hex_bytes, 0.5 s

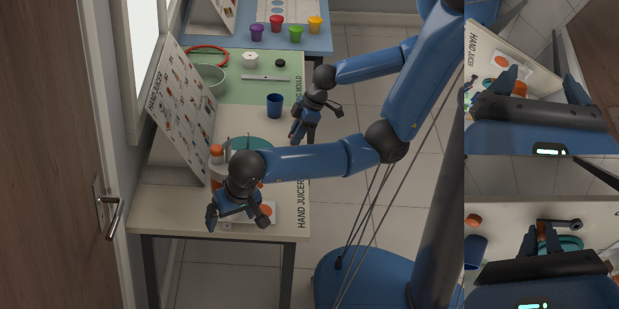R 196 1171 1541, -34 94 -5, 13 0 -99, 20. L 2 1041 1061, -15 94 31, -90 0 -44, 92. Base. Camera 1984, 0 63 78, 100 -1 0

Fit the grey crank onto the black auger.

6098B952E800800800FFF80080080080080080006A800800800
